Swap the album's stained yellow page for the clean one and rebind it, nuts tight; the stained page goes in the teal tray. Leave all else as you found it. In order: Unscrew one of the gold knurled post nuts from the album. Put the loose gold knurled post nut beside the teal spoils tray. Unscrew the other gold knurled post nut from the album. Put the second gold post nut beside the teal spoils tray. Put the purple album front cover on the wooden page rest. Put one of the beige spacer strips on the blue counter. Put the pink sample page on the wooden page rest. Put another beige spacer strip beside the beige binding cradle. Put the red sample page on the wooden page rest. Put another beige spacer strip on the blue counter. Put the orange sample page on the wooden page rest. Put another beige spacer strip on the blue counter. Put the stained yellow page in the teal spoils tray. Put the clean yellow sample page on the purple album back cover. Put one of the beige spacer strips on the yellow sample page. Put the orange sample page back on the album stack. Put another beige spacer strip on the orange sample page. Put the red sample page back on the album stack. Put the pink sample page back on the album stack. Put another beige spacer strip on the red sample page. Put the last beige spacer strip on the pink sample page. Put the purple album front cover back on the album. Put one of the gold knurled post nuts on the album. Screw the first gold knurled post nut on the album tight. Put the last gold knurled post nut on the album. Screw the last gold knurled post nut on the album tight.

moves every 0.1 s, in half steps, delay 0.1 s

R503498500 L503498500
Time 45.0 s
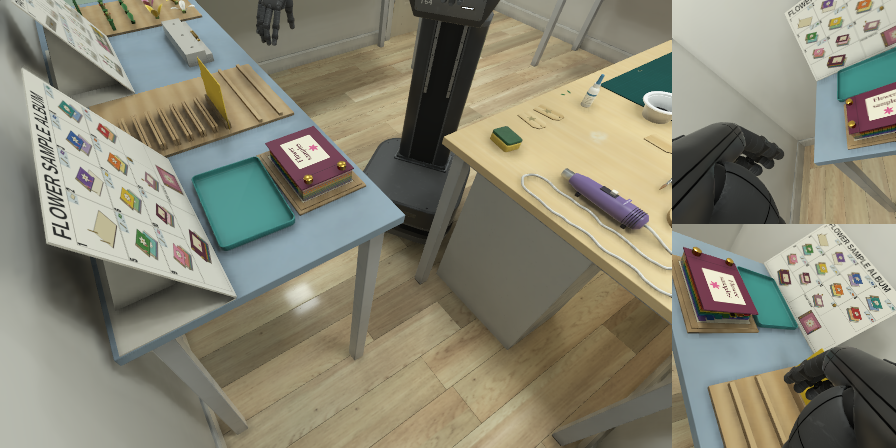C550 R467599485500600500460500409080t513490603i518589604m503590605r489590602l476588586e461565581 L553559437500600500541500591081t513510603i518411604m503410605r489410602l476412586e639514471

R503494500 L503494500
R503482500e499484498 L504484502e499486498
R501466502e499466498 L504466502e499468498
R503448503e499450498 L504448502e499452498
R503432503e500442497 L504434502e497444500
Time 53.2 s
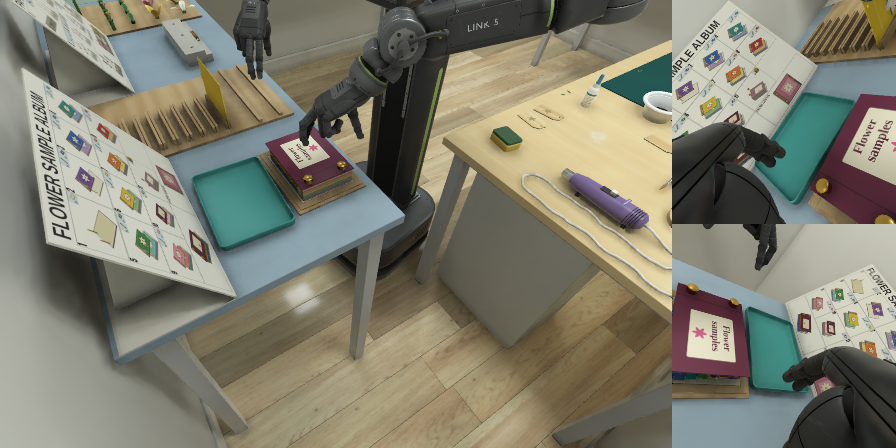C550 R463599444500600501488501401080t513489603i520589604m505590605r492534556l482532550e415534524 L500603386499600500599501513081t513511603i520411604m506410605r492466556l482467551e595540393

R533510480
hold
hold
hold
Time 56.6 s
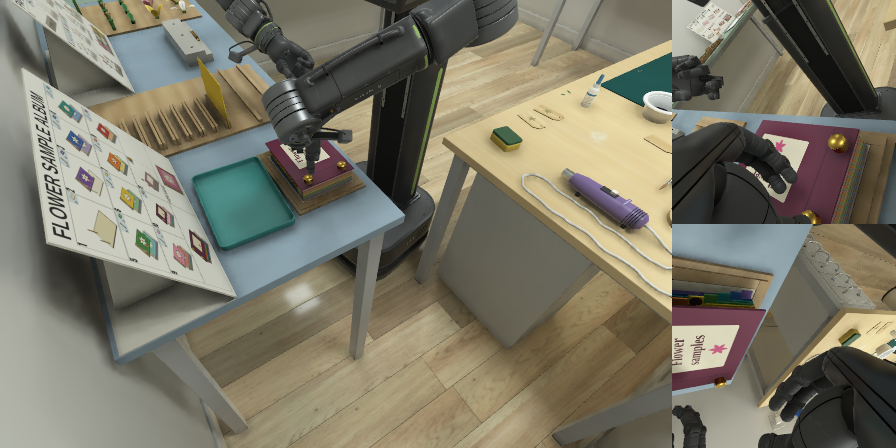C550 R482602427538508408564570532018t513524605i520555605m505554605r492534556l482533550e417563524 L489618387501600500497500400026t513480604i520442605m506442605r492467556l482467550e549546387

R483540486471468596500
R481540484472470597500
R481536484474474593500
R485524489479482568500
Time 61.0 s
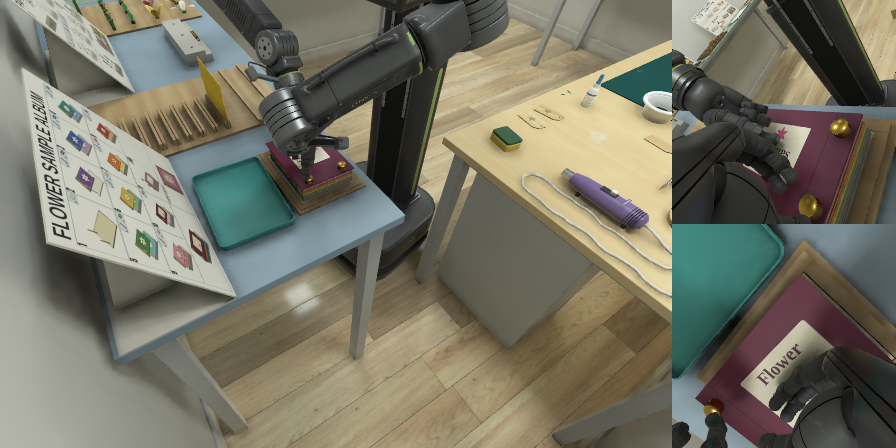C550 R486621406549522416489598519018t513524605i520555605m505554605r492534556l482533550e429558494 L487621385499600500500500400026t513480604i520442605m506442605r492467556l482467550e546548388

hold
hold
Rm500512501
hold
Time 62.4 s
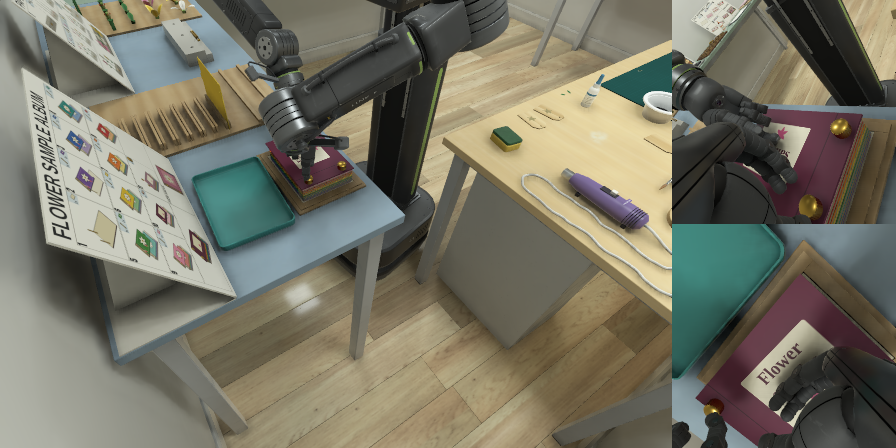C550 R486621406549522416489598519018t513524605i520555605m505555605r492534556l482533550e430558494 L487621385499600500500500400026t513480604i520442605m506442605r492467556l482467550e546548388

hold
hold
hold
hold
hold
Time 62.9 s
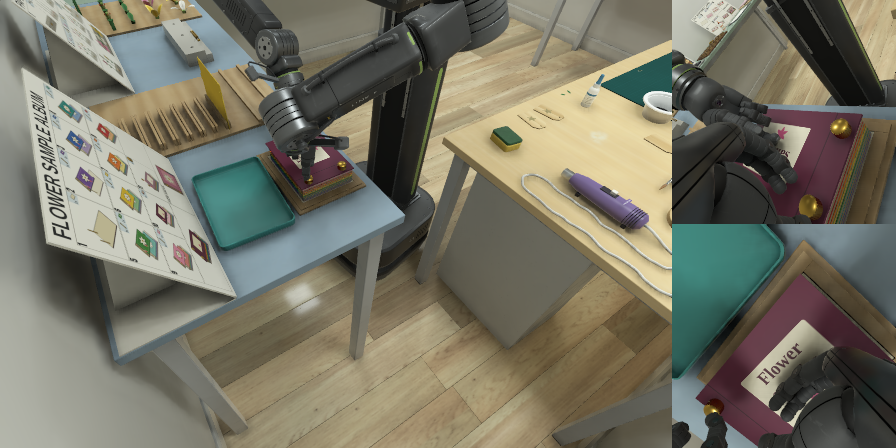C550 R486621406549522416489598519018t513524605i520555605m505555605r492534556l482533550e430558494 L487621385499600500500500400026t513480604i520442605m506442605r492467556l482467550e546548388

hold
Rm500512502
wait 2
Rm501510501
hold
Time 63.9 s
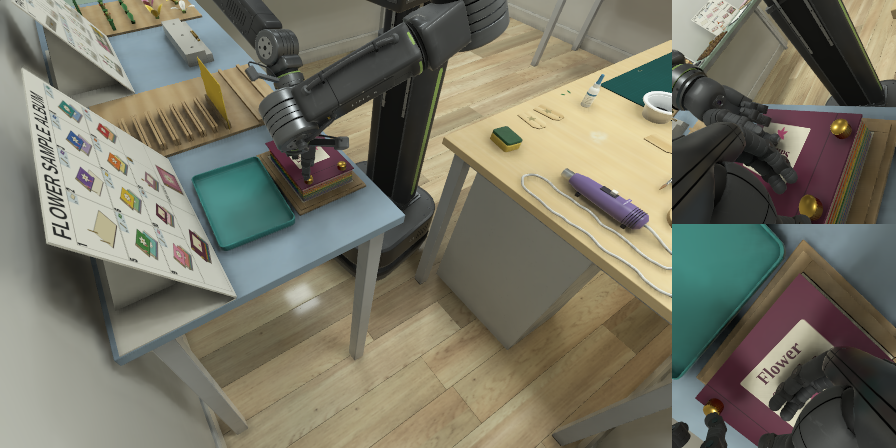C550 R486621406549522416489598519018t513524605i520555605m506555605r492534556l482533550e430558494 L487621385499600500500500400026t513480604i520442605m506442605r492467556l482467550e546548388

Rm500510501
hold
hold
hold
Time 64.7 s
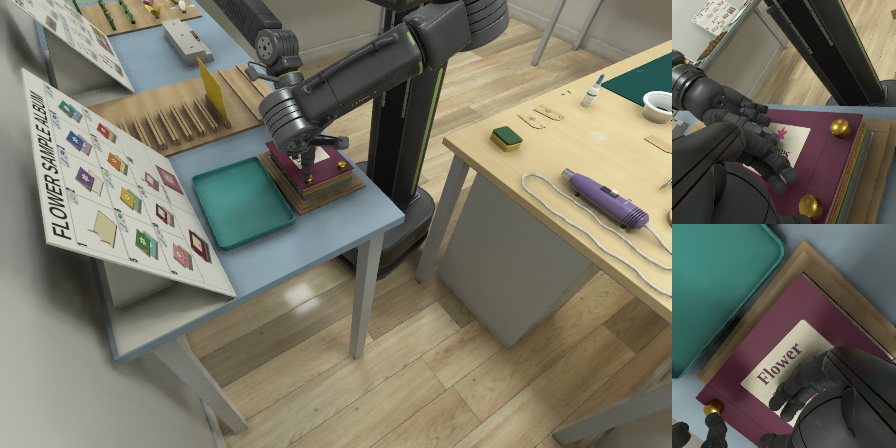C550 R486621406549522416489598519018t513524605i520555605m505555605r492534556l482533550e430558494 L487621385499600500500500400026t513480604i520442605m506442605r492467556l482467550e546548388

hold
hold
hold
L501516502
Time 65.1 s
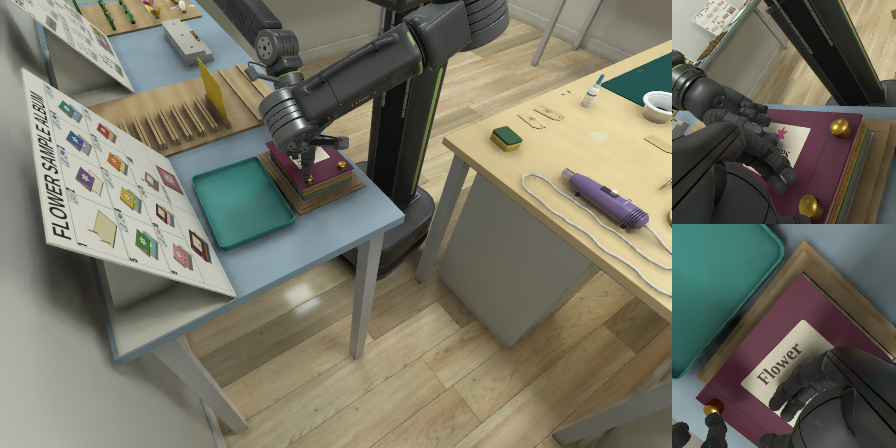C550 R486621406549522416489598519018t513524605i520555605m505555605r492534556l482533550e430558494 L487621385499600500500500400026t513480604i520442605m506442605r492467556l482467550e546548388

L500530500500500497500
L500534500
L498528501t500497500i500502500m500503500
L500520503t500495500i500504500m500505500
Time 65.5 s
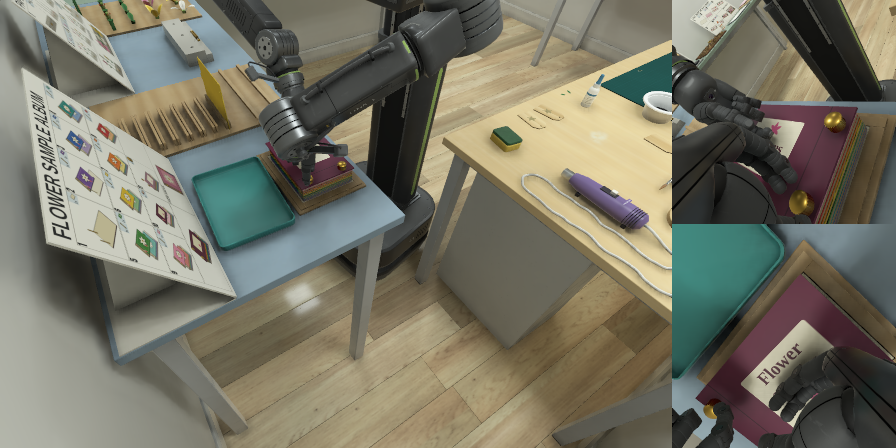C550 R486621406549522416489598519018t513524605i520555605m505555605r492534556l482533550e429558494 L487625385500600500500500400025t513480604i520442605m506442605r492467556l482467550e545550388

L500512503i500504500m500505500
Lt500496500i500505500m500505500
Lt500497500i500505500m500505500
Lt500496500i500505500m500505500
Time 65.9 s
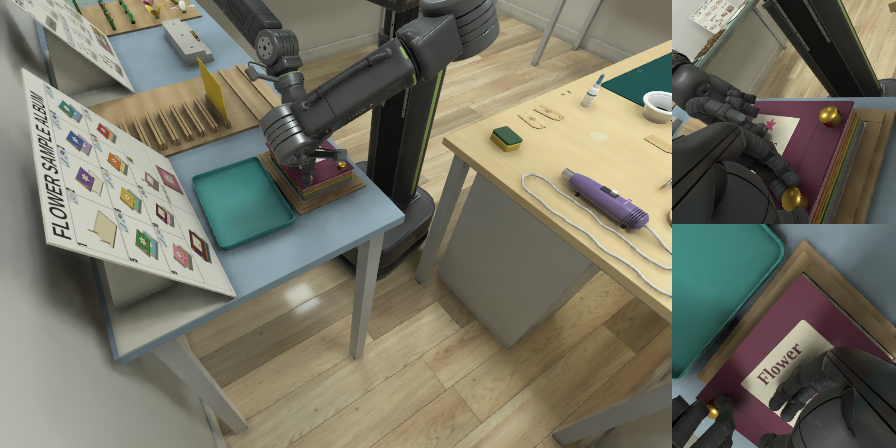C550 R486621406549522416489598519018t513524605i520555605m505555605r492534556l482533550e430558494 L487627385501600500500500400014t513475604i520448605m506448606r492467556l482467550e544552388

L500502500t500499500i500501500m500501500
Lt501490497i499504498m499504497r500500499l500500499
L502504499500496500500t502481493i499508497m499508496r500500497l501500498
L500504500500480500500t503476489i498512495m499512494
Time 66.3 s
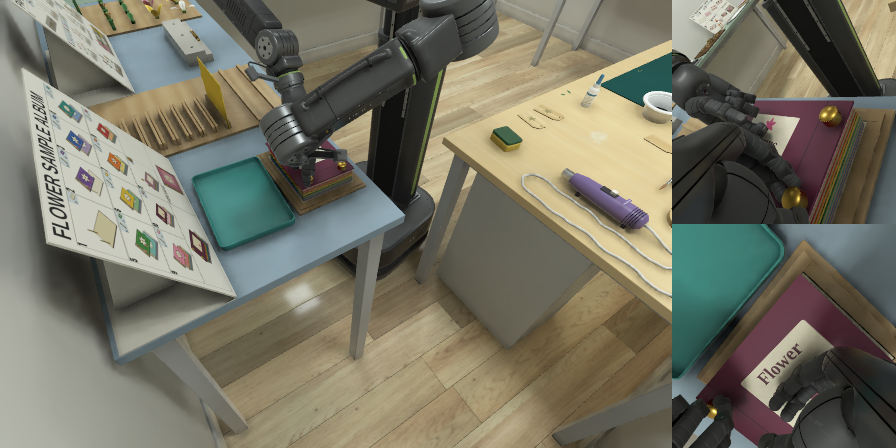C550 R486621406549522416489598519018t513524605i520555605m505554605r492534556l482533550e430558494 L487627385501600500500500400011t513473604i520449605m505450605r492467555l482467550e544552388

L501502502500462500500t503478490m500511495r500500497l501500498e532494494
Rm501510501 L501500502500448500500t503478491i498512496m500511495l500500498
L501500502498440501500r500500498l500500498
L501500502498438501500r500500498l500500498e552490490
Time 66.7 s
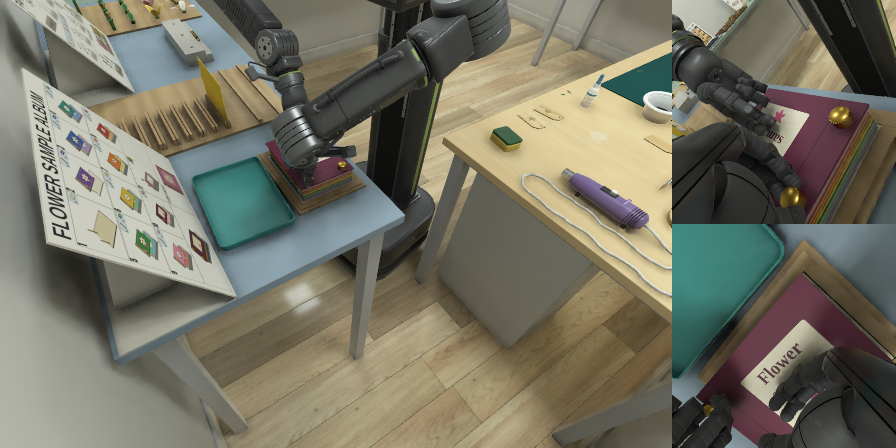C550 R486621406549522416489598519018t513524605i520555605m505554605r492534556l482533550e430558494 L487627385501600500520500402009t511472604i520450605m505451605r492467552l482467547e548551388

L501500502500436500500
Rm500510501 L500500500500436500500t507477490r500500498l500499498e556500495
L500500500500436500500
L500500500498436501500t511477491r500499498
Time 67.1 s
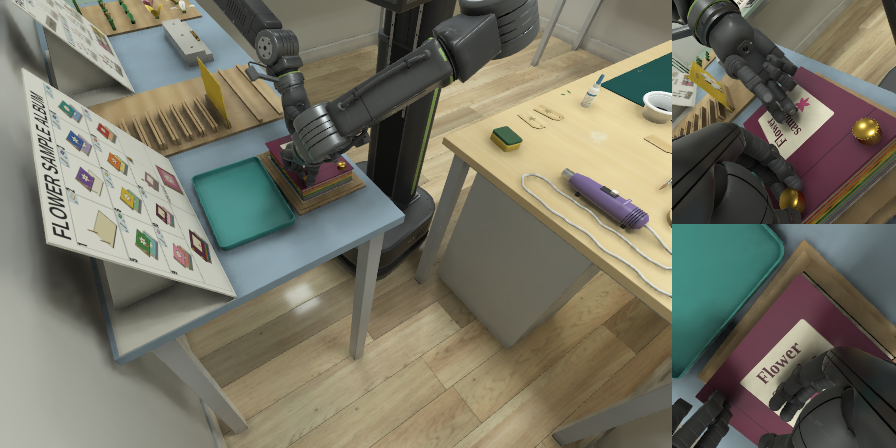C550 R486621406549522416489598519018t513524605i520555605m506554605r492534556l482533550e429558494 L487627385501600500552499415008t507472603i520452604m506450605r492467549l482467545e557550386

L500500500498438501500
L501500502500438503500t513477490l500499499
L503500500501436502500e540478500
L504500502501436502500t514477490r499499499
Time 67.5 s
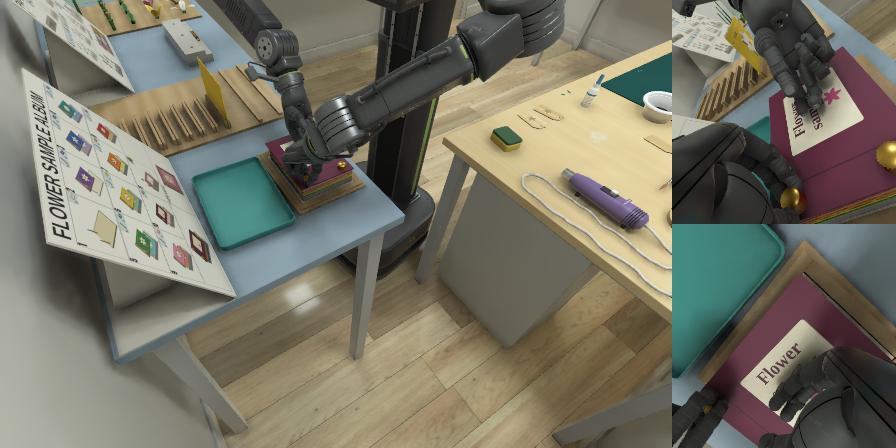C550 R486621406549522416489598519018t513524605i520555605m506554605r492534556l482533550e430558494 L487627385500600500578500438007t506471603i521452605m506451605r492466548l482466544e565549386

Rm500511501 L503500503500438500500e525474502
L501500502500442500500t515478490i497510496m499512494
L500502503500446500500
L500502503500450500500
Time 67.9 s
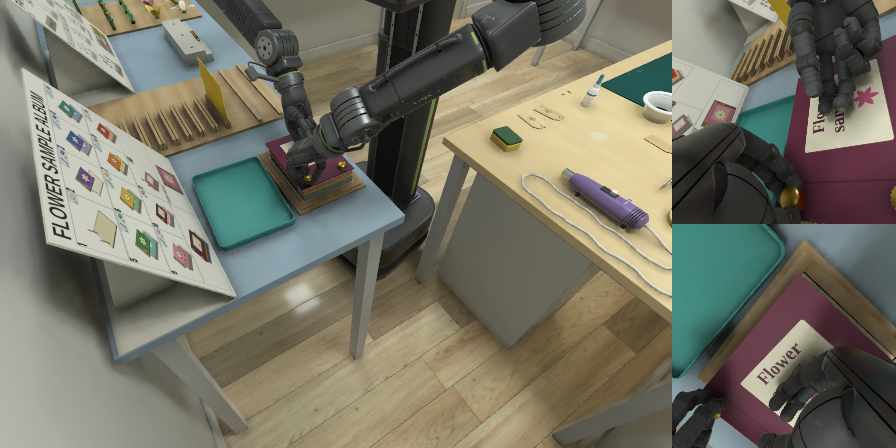C550 R486621406549522416489598519018t513524605i520555605m505554605r492534556l482533550e429558494 L487627385500600500594500467008t509471603i521451605m505451605r491465547l482465543e570545386

L501502504499450498500e467438502
L502502506499452498500e466442503
L502502512502450499500t511476489i497512495m499509495r500499499
L502502512502438499500
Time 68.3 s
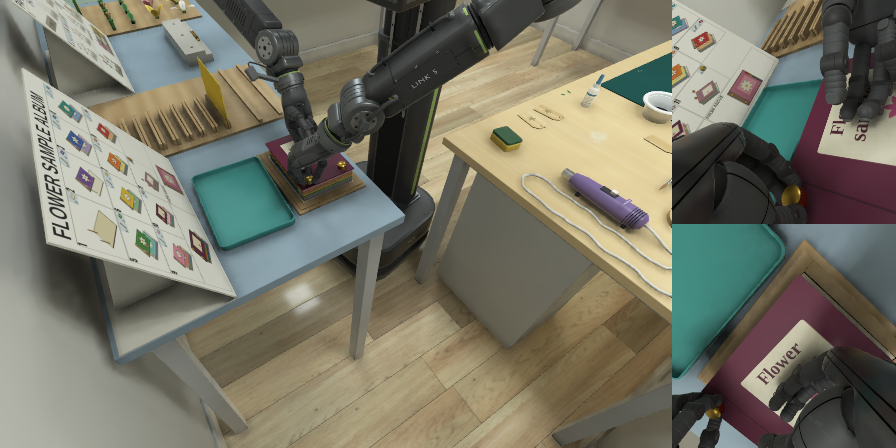C550 R486621406549522416489598519018t513524605i520555605m505554605r492534556l482533550e429558494 L487627385500600500600500498008t512472604i520450605m505452604r491465547l482465543e567536387

Rm499512502 L499502508500424500500
L501500504497408500500t502477490i498511496r500499500
L500500503496390501500
Rm500511501 L497500503496374501500
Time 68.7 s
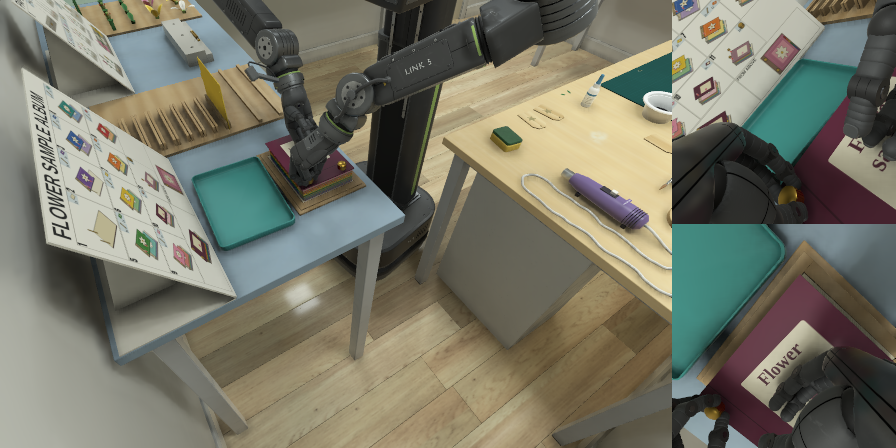C550 R486621406549523416488597519018t513524605i520555605m505555606r492534556l482533550e429557494 L488627386501600501594498535008t513471603i520450604m504450605r491464547l482465543e573544387

L497500503496366501500t504479491m501512495e439544497
Rm500510500 L497500503497362503500e407530498
L495502504498362501500e379500500
L495502507499364498500t506478491e342446509
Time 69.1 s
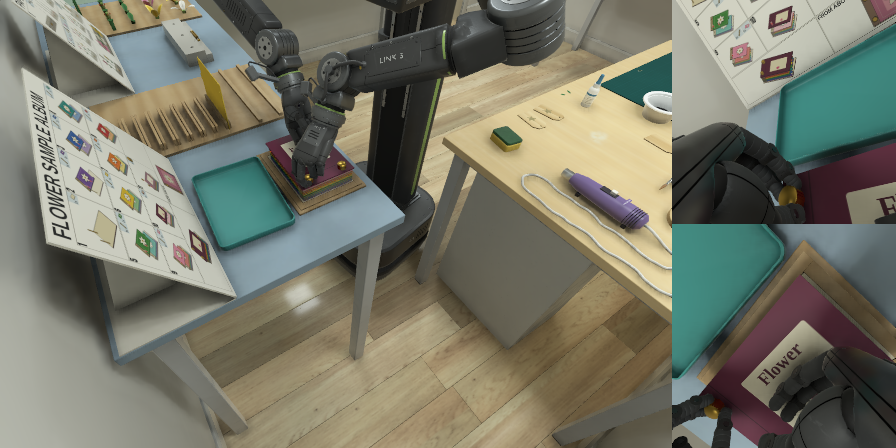C550 R486621406549522416489598519018t513524605i520555605m505554605r492534556l482533550e429558494 L487627386500600501547499588008t512471604i520450605m505450605r491464547l482465543e567552386

Rm501511501e501512502 L495502504497364497500e318406527
L497500503496378495500t504487495i499506498m500508497e329400540
L500500500496414495500t501499500i500501500m500503500e384432536
L500498500496472498500t500502500i500499500m500501500e441454524
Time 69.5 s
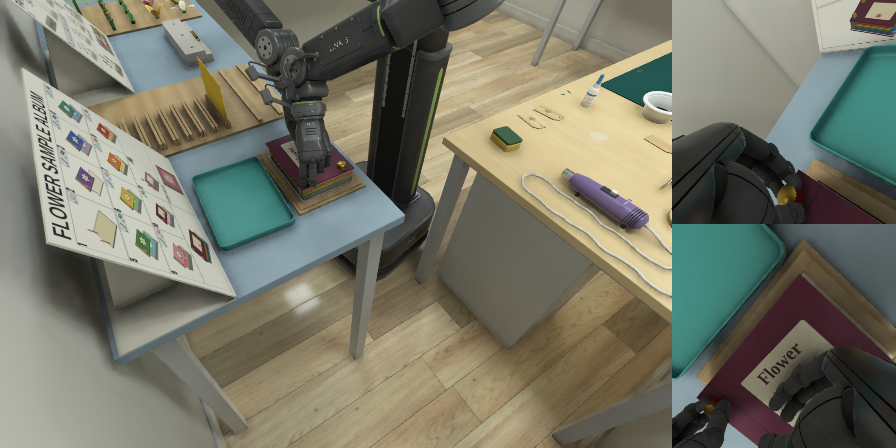C550 R486621406549522416489597519018t513524605i520555605m505554605r492534556l482533550e430557493 L487627386499600501478499598009t512470603i521450605m505448605r491464547l482465543e542541389

L502498499499544498500t500502500i499499500m500501500
L502498499502602499500t500502500i499498500m500499500e564486482
L501500502502638499500t500503500i500498500m500498500e628520465
Rm500512502 L503500503500652500500t501507500i500493500m500494500r500501502l500500501e667558465
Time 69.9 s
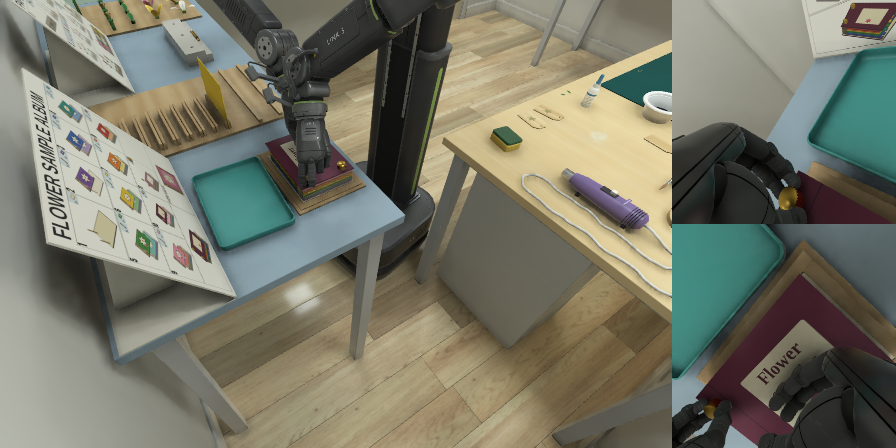C550 R486621406549522416489598519018t513524605i520555605m505554605r492534556l482533550e430558494 L487627386500600501500499600014t512474604i520448605m505448605r491464547l482465543e539535390

L504500502498658501500i500492500m500493500r500502503l501502502e675568477
Rm500511501 L506500498498658501500t501504500i500492500m501494500r500502506l500501504e659558493
R498508501 L506500495498656501500i500494501l500501503e620534503
Re500512503 L503500495498644504500t500500501i500496501m501497501e558490503
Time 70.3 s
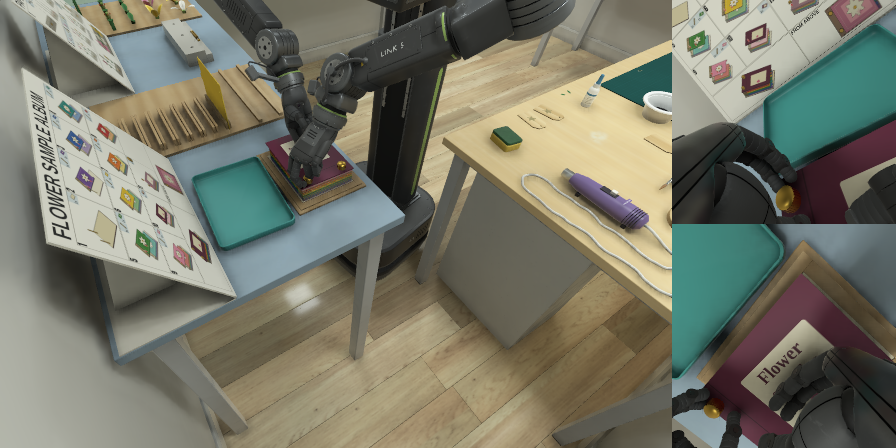C550 R486621406549522416489598519018t513524605i520555605m505555606r492534556l482533550e429557494 L487627387503600502576497565027t512480604i520440605m505441605r492466552l482467546e564543386

L500500494500614506500r500500502l500500501
L498500494501584507500m500501500r500500502l500500501e464436501
L496500493498560504500i501500500l500500501e459450501
Rm501510501 L495500491497550503500i500501500m499502500l501500501
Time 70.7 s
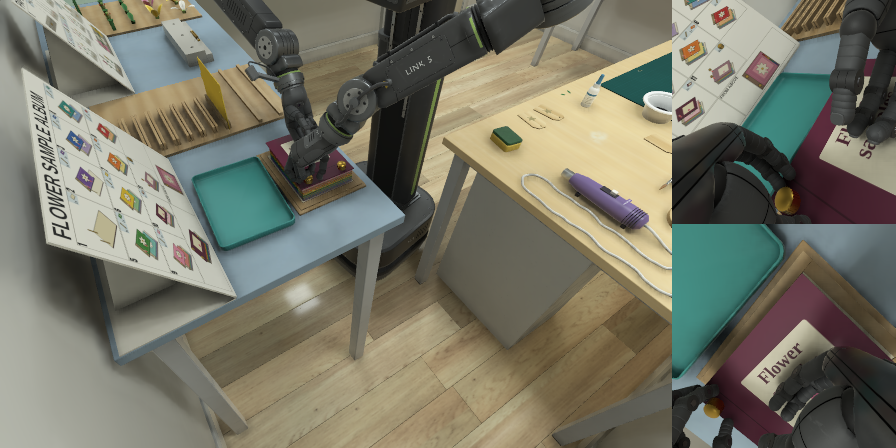C550 R486620406549522416489598519018t513524605i520555605m505555605r492534556l482533550e429557494 L488627387501600501600499507028t512480605i520438605m506440605r492466555l482467548e570539387

L496500493498546501500i500502500r500500501l501500502
L497500497500548500500t500497499i500501500m500501500
Re500512503 L502500499500570500500t500492498i500503499m500503499r500500499l500500499e524584501
L502500499502598499500t500490498i500504499m500504499r500500497
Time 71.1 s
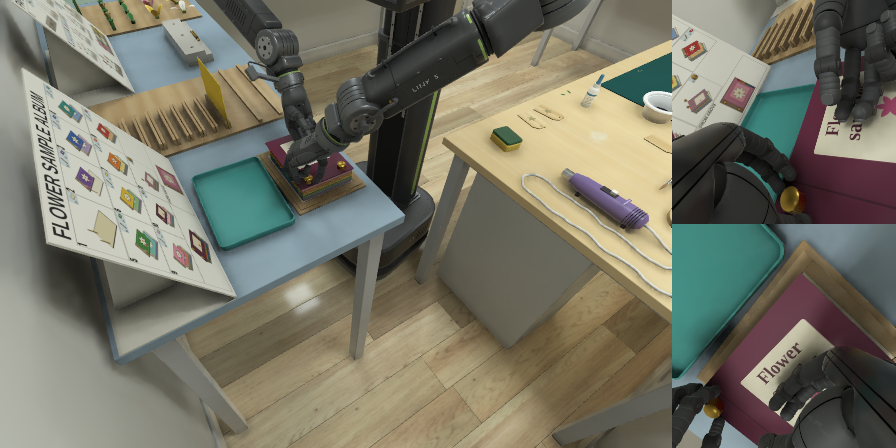C550 R486621406549522416489598519018t513524605i520555605m506555605r492534556l482533550e429557494 L487627385501600499598499481025t513478604i520439605m505442605r492466556l482467550e569540386

L502500499503626500500t500503500i500502500m500499500r500500501l500500501
Rm500509501 L498500501504644502500t499507501i500501501m500498501r500500501l500500501e418556502
L497498503504654502500t499505501i500502501m500503501l500500501
L497500505504656502500t500502501i500503501m500504501e363524512
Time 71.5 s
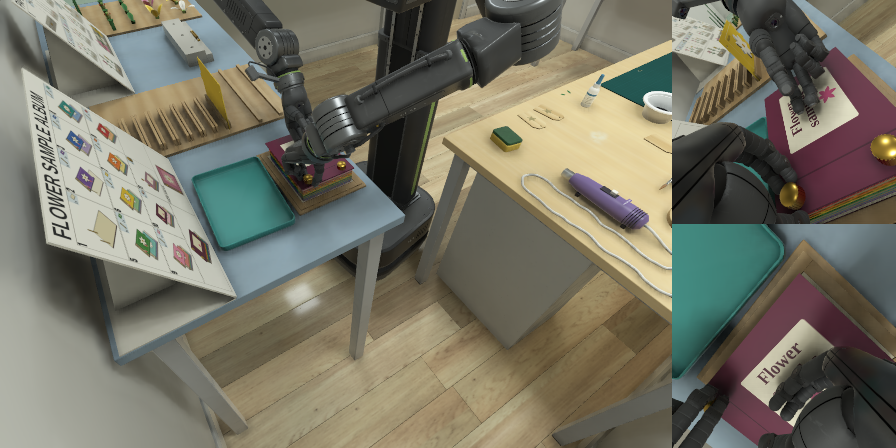C550 R486620406549522416489598519018t513524605i520555605m505555605r492534556l482533550e429557494 L487627385501600498556498417023t513479604i520442605m505443605r492466555l482467550e561553386

L498500504504632499500i500504500m500505500e375508517
L498498504503586497500i500505500m500505500
Li500505500m500505500
Li500505500m500505500
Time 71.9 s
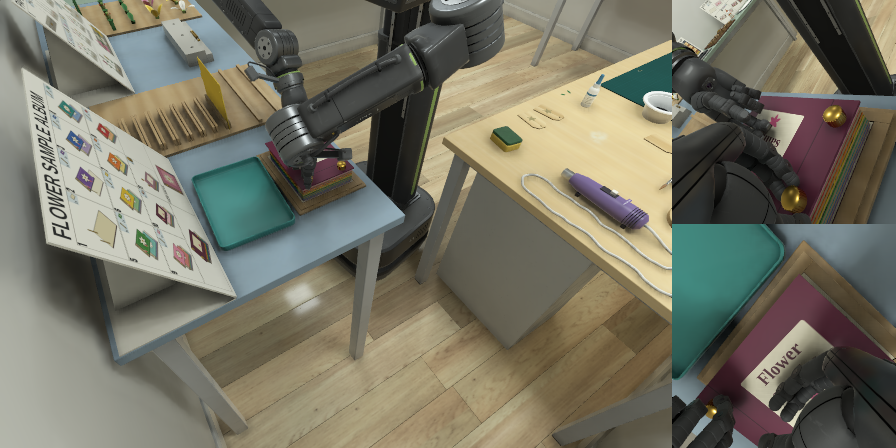C550 R486621406549522416489598519018t513524605i520555605m505554605r492534556l482533550e430558494 L487627385500600500504500400019t513479605i520447605m505449605r492466555l482467550e548554388

Lt500496499i500501499m500501499
L502500499t501488497i499505498m500504497r500500499l500500499
Lt502480494i499509497m500508496r500500497l501500498
Lt502477491i498512495m499511494
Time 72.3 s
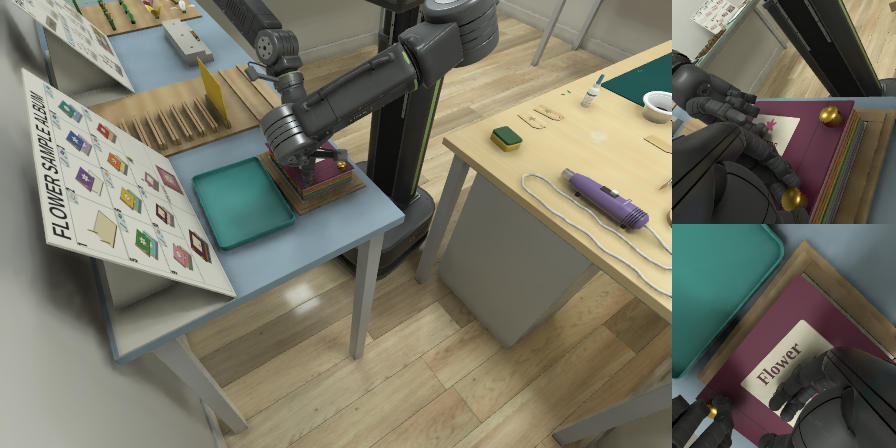C550 R486621406549522416489598519018t513524605i520555605m505555605r492534556l482533550e429558494 L487627385500600500500500400012t513474604i520448605m505450605r492466555l482467549e545554388

L501500502500498500500t502484494i498510496m499509495l501500498
L501500502498466501500t502486495i498509497m500509496r500500498l500500498
L501498502498418501500t502487496m501508497r500500498e569490486
L503498500498376501500t501489497i499507498m500506498r500500498l500500498
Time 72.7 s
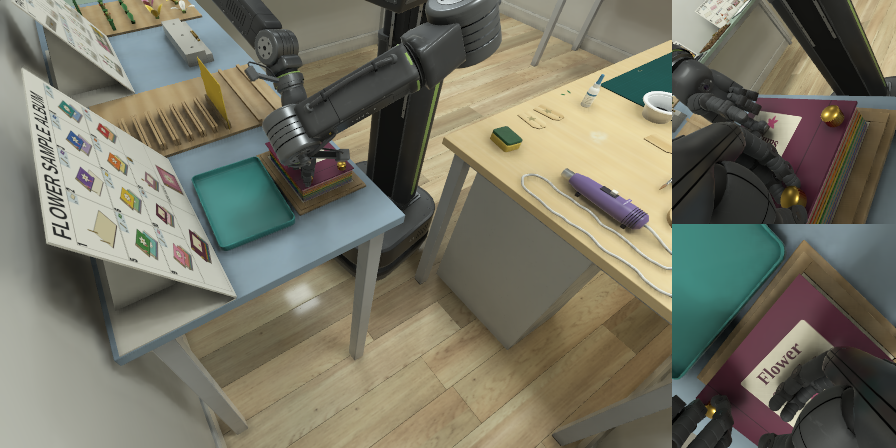C550 R486621406549522416489598519018t513524605i520555605m505555605r492534556l482533550e429558494 L487627385500600500509500400010t513473604i519449605m505451604r492466552l482467546e546554388

L503498500500354500500t501487496m500507497r500500498e616472488
L504500502501348502500t501485495i499509497r500500498l500499498
L504500502501350502500t502484494m500508496r500499498e584446497
L503500503501368504500t502485495r500499498
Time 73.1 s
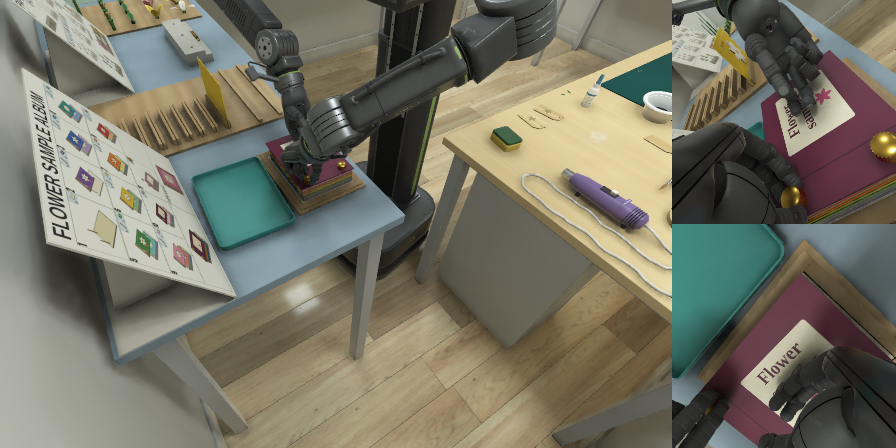C550 R486621406549522416489598519018t513524605i520555605m505555605r492534556l482533550e429558494 L487627385502600498582497443010t513473604i521449605m506451605r492466549l482466544e567548386

L501498504502400506500l500499499
L500500506502428506500r500499499
L501498504503446503500e471438503
L502498506501454502500e481464503
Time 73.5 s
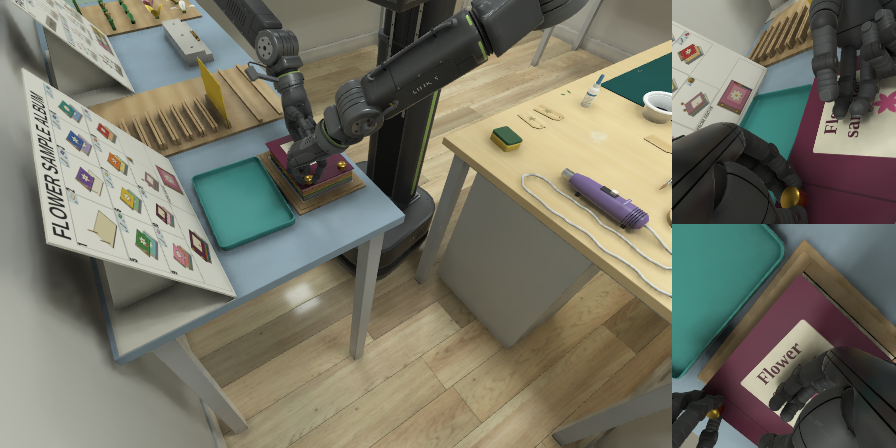C550 R486621406549522416489598519018t513524605i520555605m505554605r492534556l482533550e429557494 L487627385501600499599499485010t512473604i520450605m506451605r492465548l482465543e568539386

L501498507501456502500
L501498507500456500500t503485494r499499499
L501500507500438500500
L501500504499406498500
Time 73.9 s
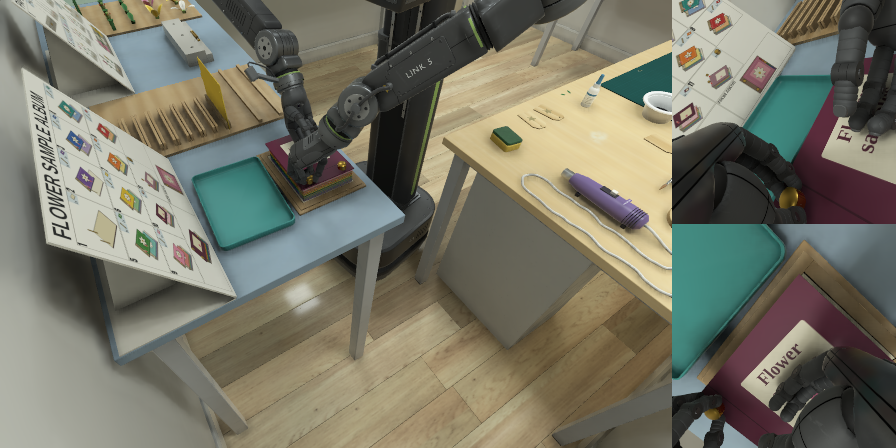C550 R486621406549522416489597519018t513524605i520555605m505554605r492534556l482533550e429557494 L487627386501600500599499514010t511473603i520451605m506450605r491464547l482465543e571540386

L500498503498374501500e503572500
L498498501497352503500t506486495i498506497
L497498503495344504500e421540497
L497498503497342503500e381510499
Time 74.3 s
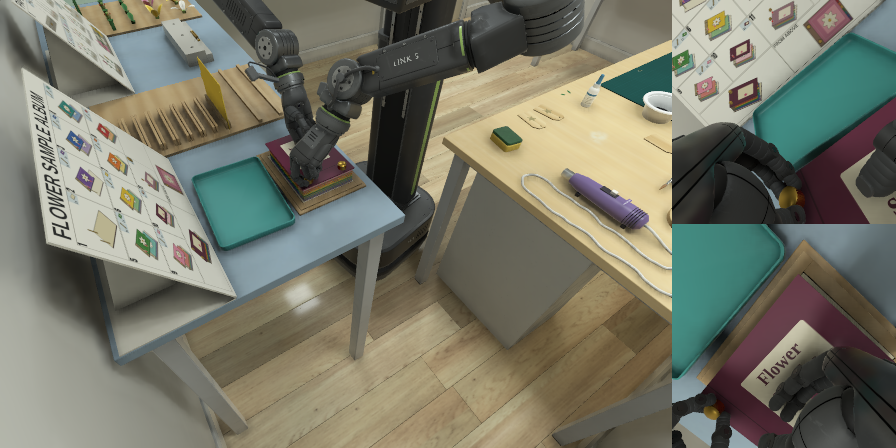C550 R486621406549522416489598519018t513524605i520555605m505554605r492534556l482533550e429557494 L487627386502600501572498569010t512472603i520450604m506450605r491464547l482465543e571548386

L495500507498342501500e341462507
Re501512502 L495498507499342498500e309416529
L497496505496364498500t501492498i499504499m500505498e322408541
L497496503495408497500t501500500i500501500m500501500e375430538
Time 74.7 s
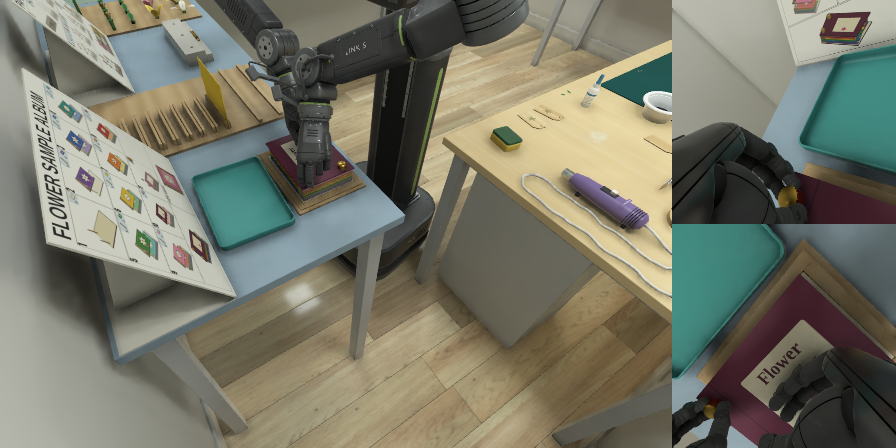C550 R486621406549522416489597519018t513524605i520555605m505554605r492534556l482533550e429557494 L487627386499600502495498600010t513472603i520449604m505449604r491464547l482465543e550545387

L498496501495474497500t501502500i500499500m500501500
L500498500497548497500t501502500m500500499e501462504
L503500503500606497500t501502500i500498500m500499500e570488480
L503500503503640497500t500503500i500498500m500498500e629524466
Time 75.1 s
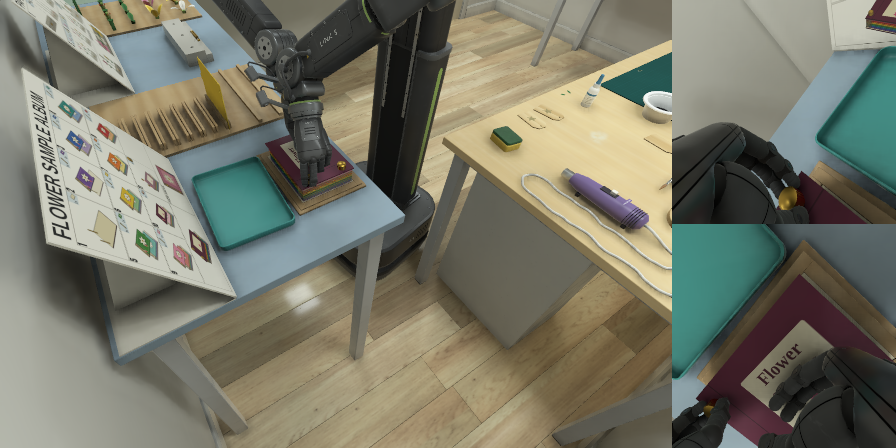C550 R486621406549522416489598519018t513524605i520555605m505554605r492534556l482533550e430557493 L487627386500600499484501599014t514474603i520448605m505448605r491464547l482465543e537536391

L504500505502652499500t500504500i500497500m500497500e670562465
L504498502500656500500t500502500e678570477
L506498498498656501500m501498500e662562496
L506500498500656503500
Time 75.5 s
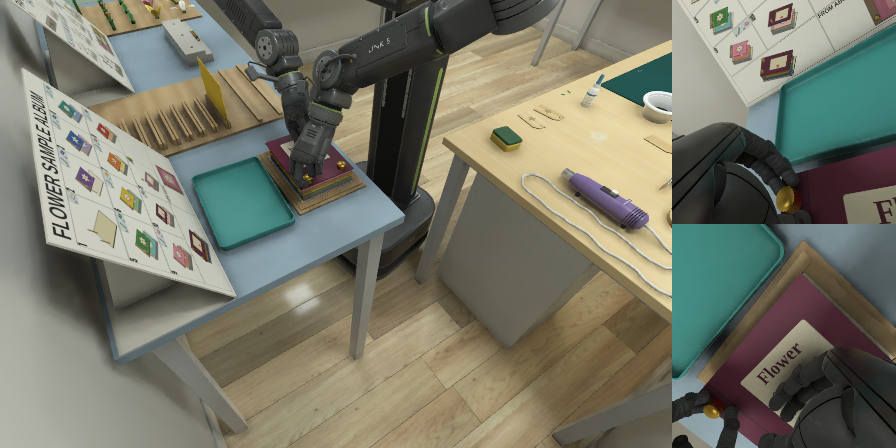C550 R486621406549522416489598519018t513524605i520555605m505554605r492534556l482533550e429557494 L487627386502600502562498579020t514478603i520445604m505444605r491464547l482465543e559541386

L505500496500642506500e549478505
L500498497501610507500e500452503
L499498496501580507500e467442502
L498498494500558503500m500501500e464452501
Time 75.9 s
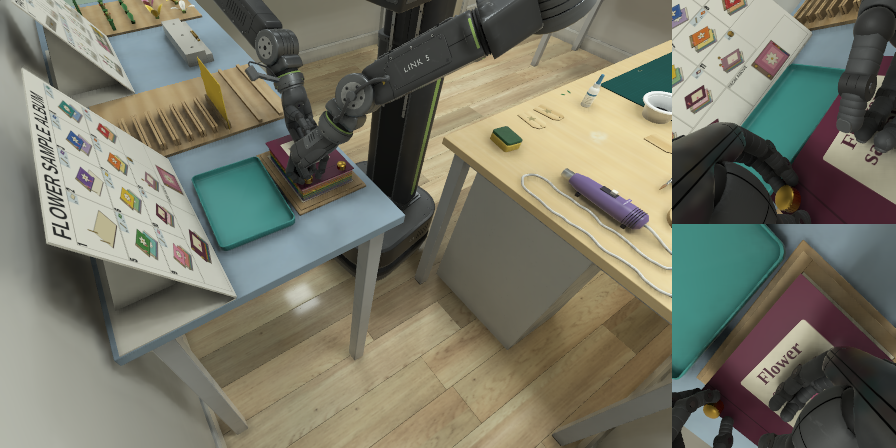C550 R486621406549522416489598519018t513524605i520555605m505555605r492534556l482533550e429557494 L488627386501600501599498511020t514477603i520445604m506444604r491464547l482465543e570539387

L498498494498550501500
L496498495498546501500
L499498498500550503500
Rm500510500e500508503 L500498500500572500500e523584499
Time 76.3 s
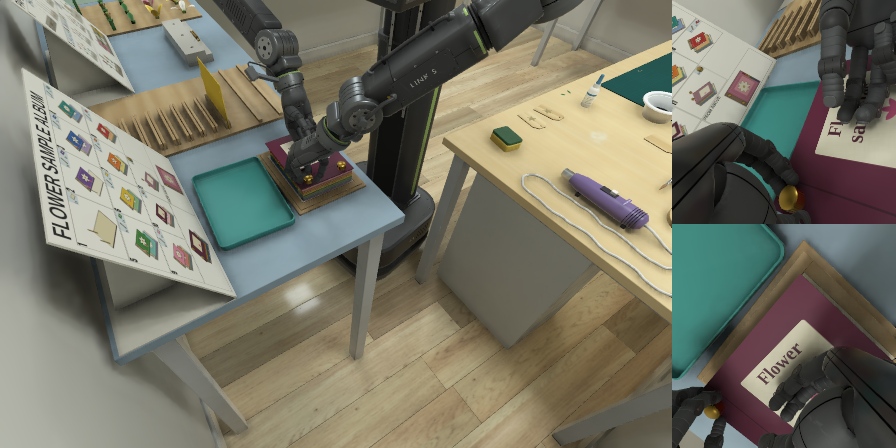C550 R486621406549522416489598519018t513524605i520555605m505555605r492534556l482533550e430557493 L487627385501600500599499487020t514477603i520445604m506445604r491464547l482465543e568538386

L502498499500602500500t500501500i500499500m500498500r500500501l500500501
L500498500501628502500
L498498501504646502500t499502501i500498501m499499501r500502504l500501503e412554501
Rm500510502 L497498503505654503500t499498501i500502501m499503501r500502508l501502506
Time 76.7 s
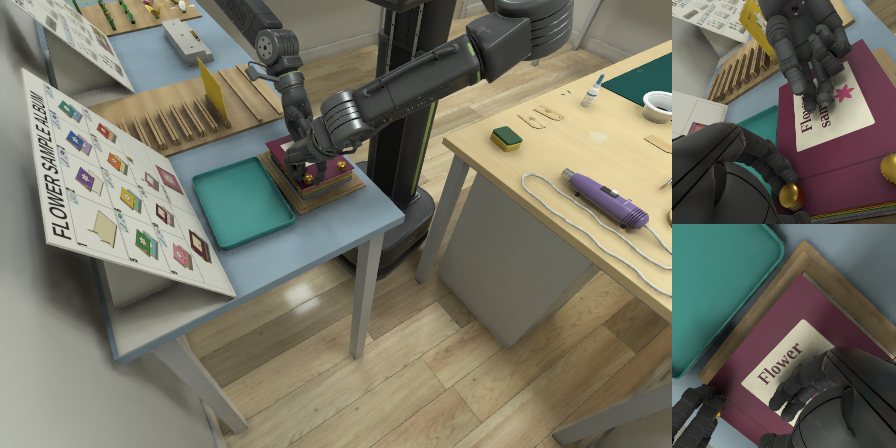C550 R486620406549522416489598519018t513524605i520555605m505554604r492534556l482533550e430557493 L488627385502600498578497437022t514478603i520444604m506443604r491464548l481465544e569550386

L495500504504656502500l501502506e359520513
L495498504503628500500t500495500i500505500m500505500e378500517
L497498503500582500500t500495500i500505500m500505500
Li500505500m500505500
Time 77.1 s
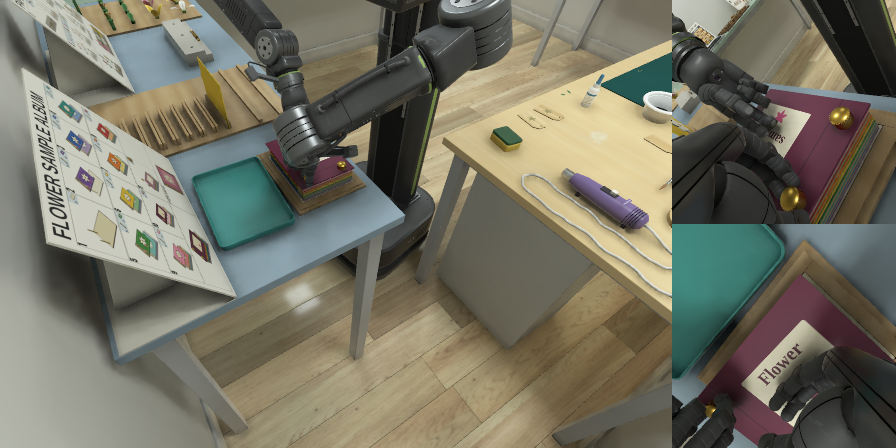C550 R486621406549522416489598519018t513524605i520555605m505555605r492534556l482533550e430557493 L487627385499600501511501401015t513475604i520447605m505448605r491466555l482467550e550554387

Rm501510501 Lt500501500i500501500m500505500
L502500499499474498500t500496499i500503499m500501499e516490497
L502500499499424498500t500488497i499506498m500504498r500500498l500500498
L502500499499378498500t501481494i498510497m500507496l501500498
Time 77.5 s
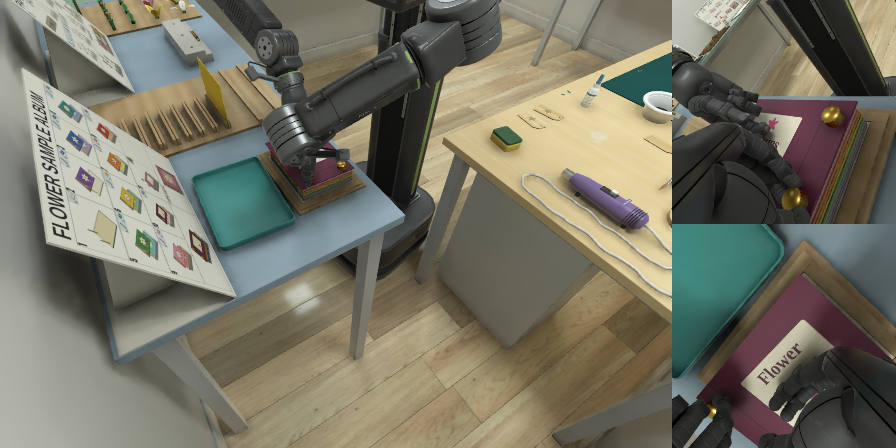C550 R486621406549522416489598519018t513524605i520555605m505555605r492534556l482533550e430557493 L487627385500600500514500401011t513474604i520449606m505450605r491466555l482467550e549553388

L503500500499354498500t502481493i498510496m500509495r500500497l501500498
Rm501509501 L503498500500346500500t503481493i498511496m499510495l501500498e615470494
L503500500500348503500r500500498
Re500510503 L503498503501366504500r500500498l500500498e555434500
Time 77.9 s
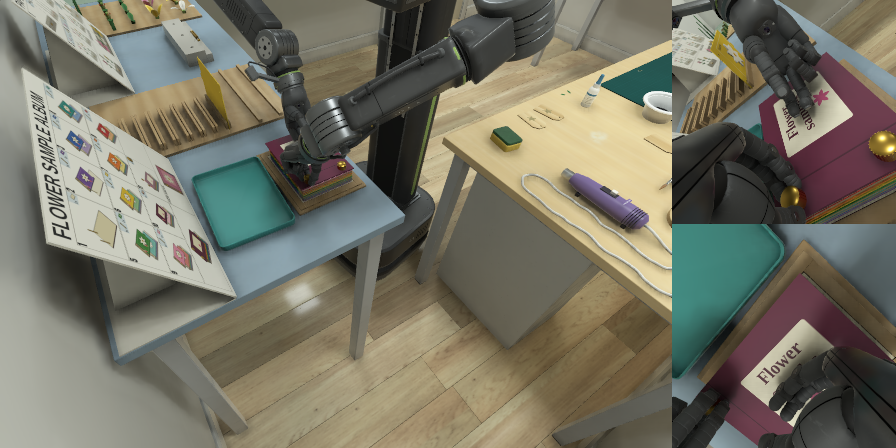C550 R486620406549522416489598519018t513524605i520555605m506555605r492534556l482533550e430557493 L487627385503600498581497441009t511472604i520450605m505451605r491466552l483467547e566548386

Rm500509501 L501498504502396506500t505482494r500500498l500500498
L500498506502426506500
L501498504501444504500t506482493r500500498l500499498e467432504
L502498506501452502500e484458503
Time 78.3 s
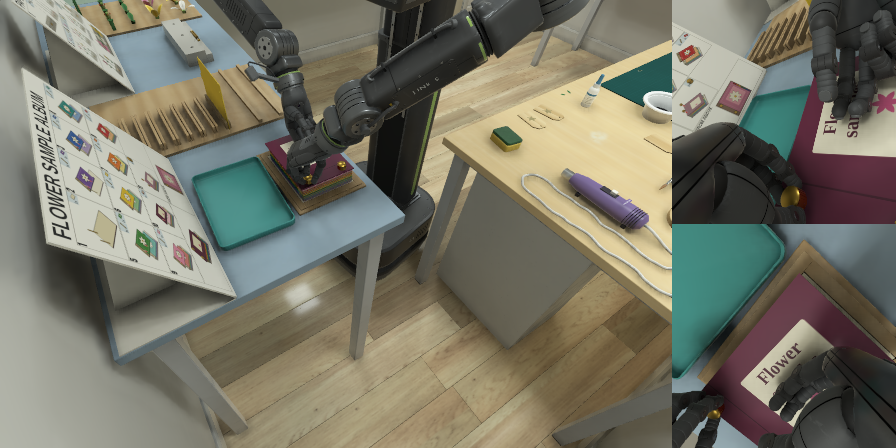C550 R486621406549522416489598519018t513524605i520555605m506555605r492534556l482533550e430557493 L487627385501600500599499484009t511472604i520450605m504452604r491466550l482467545e568540386

L501498507501456502500
L501498507500456500500m501508496r500499498l500499499
L501500507500440500500
Re500510503 L500500506499406498500e534576500
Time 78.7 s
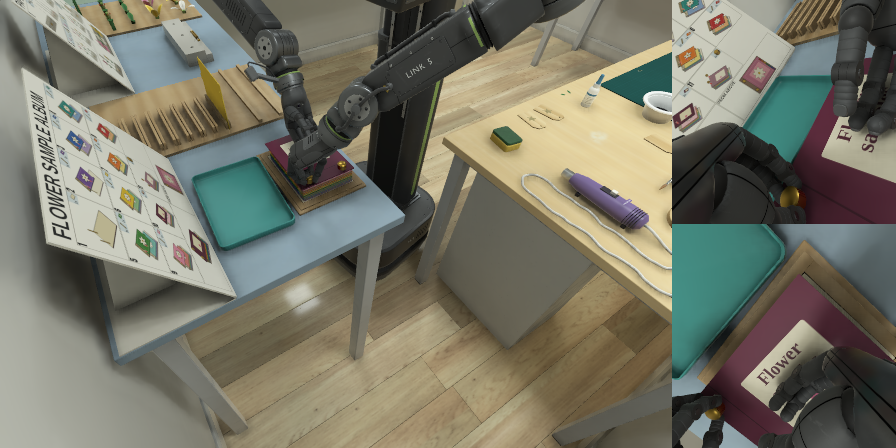C550 R486621406549522416489598519018t513524605i520555605m505554605r492534556l482533550e430557493 L487627385501600500600499509009t511472604i520450605m505451605r492466548l482466544e569537387

L500498503498372501500
L498498501497352503500e462560498
Rm500510501 L497498503495342504500t508482493m499512495r500499499l500499499
L497498505495342504500e382522501
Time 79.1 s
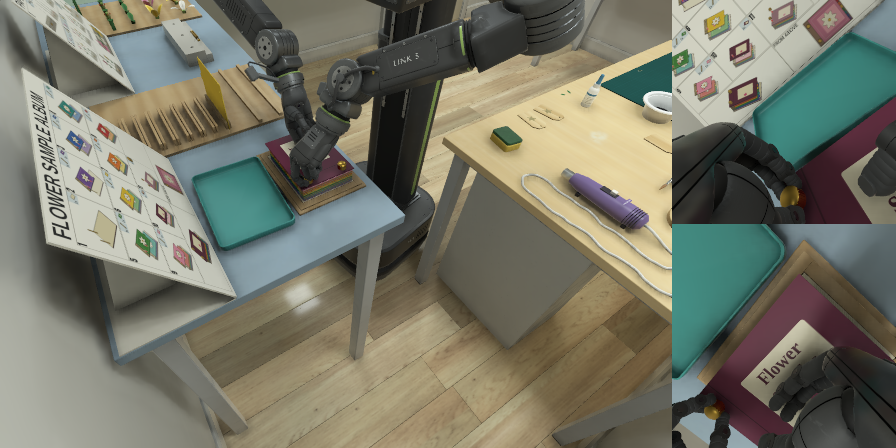C550 R486621406549522416489598519018t513524605i520555605m505554605r492534556l482533550e429557493 L487627385502600502573497569009t511472604i520450605m506450605r492465548l482465543e571548386

L495500510496342501500e341466507
Re500508503 L495500507497342500500e306412529
L495498504496364498500t503489497i499506498m499506498e319400541
L497496503495408497500t501500500i500501500m500502500e371428539
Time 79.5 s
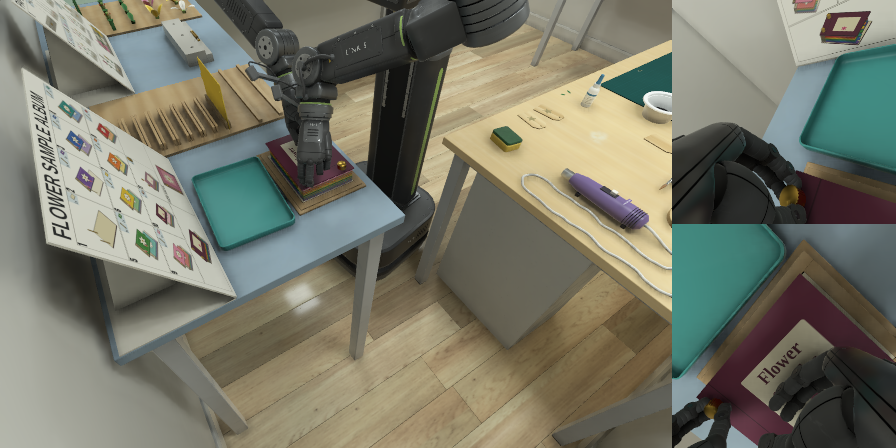C550 R486621406549522416489597519018t513524605i520555605m505555605r492534556l482533550e430556493 L487627386499600502486498599010t512472604i521449605m506450605r492465547l481465542e543541388

Re500518506 Lt501502500i500499500m500501500
Rm500509501 Lt501502500m500500499
L498500501499494498500t501502500i499499500m500499499
Lt500503500i500498500m500499499
